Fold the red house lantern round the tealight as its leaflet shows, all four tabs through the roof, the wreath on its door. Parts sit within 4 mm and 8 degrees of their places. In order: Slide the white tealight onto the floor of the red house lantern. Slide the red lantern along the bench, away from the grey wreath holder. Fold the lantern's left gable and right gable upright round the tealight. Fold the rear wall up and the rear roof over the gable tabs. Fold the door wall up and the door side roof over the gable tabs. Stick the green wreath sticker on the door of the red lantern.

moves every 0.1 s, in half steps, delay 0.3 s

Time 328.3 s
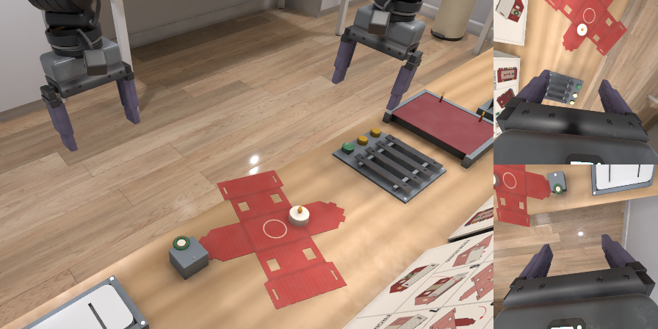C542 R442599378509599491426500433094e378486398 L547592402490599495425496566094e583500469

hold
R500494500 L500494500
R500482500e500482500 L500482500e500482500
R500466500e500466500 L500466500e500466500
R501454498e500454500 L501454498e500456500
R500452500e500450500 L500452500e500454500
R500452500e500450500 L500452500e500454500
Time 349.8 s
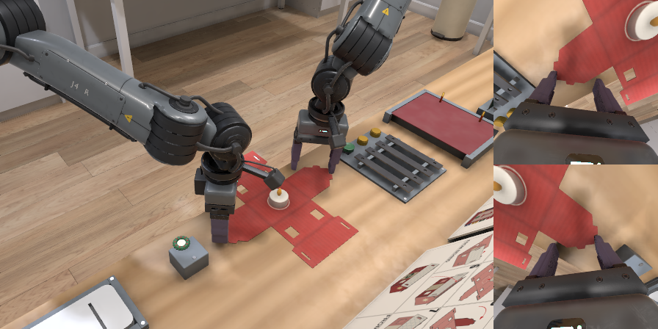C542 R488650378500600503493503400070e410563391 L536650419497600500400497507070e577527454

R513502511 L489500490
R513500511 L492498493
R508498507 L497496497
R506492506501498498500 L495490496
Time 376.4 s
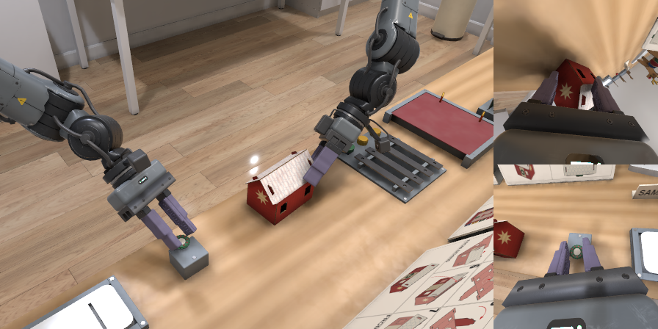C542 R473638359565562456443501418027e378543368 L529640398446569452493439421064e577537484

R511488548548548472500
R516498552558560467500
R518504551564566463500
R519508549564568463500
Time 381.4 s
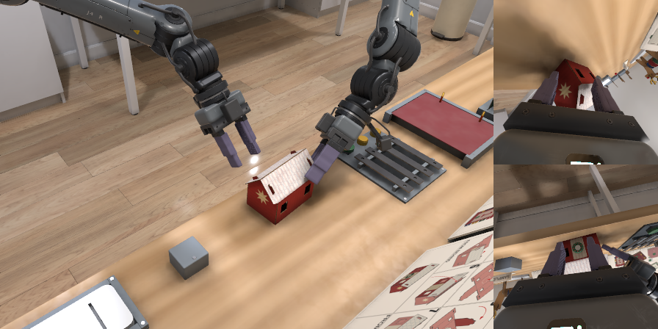C542 R498637413547579462571491569042e396557435 L530638399446568451494439421064e577537485

R499496502 L539454533
L527466526
R500500500 L518476517
L508488507
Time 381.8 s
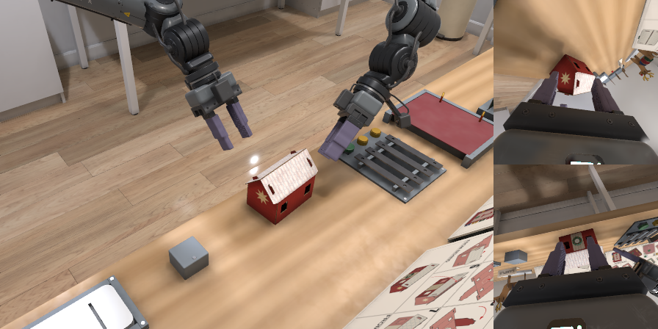C542 R495631416547579461571491569042e390554438 L539628405446569451494439421064e583529493

hold
hold
hold
hold
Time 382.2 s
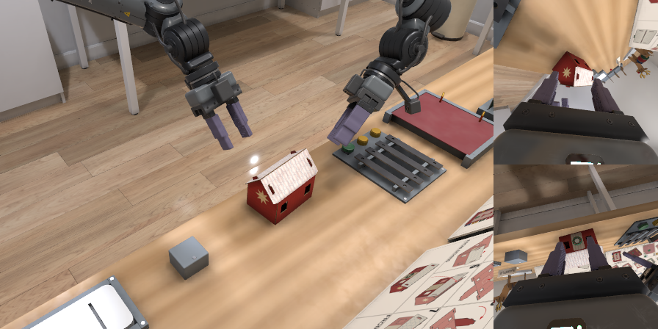C542 R495631416547579461571491569042e390554438 L542624409446569451494439421064e586524498

hold
hold
R502500501
hold
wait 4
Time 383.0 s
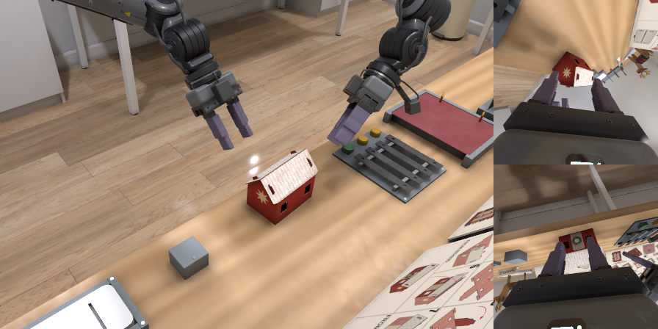C542 R495631416547579461571491569042e390554438 L542624409446569452494439421064e586524498

hold
hold
hold
hold
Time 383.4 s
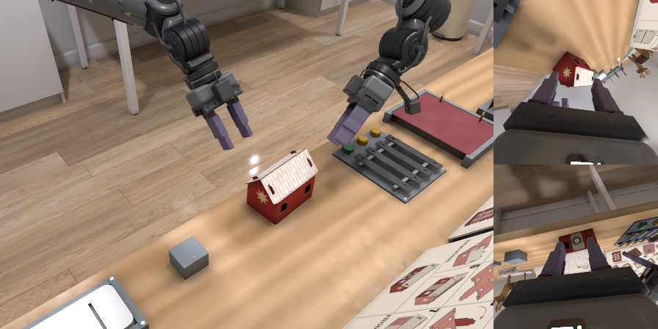C542 R495631416547579461571491569042e390554438 L542624409446569452494439421064e586524498

hold
hold
hold
hold
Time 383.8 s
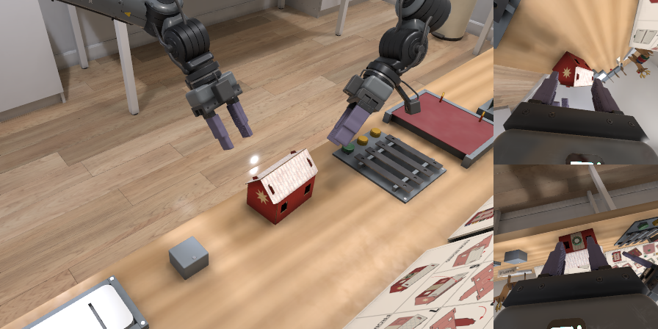C542 R495631416547579461571491569042e390554438 L542624409446569452494439421064e586524498

done
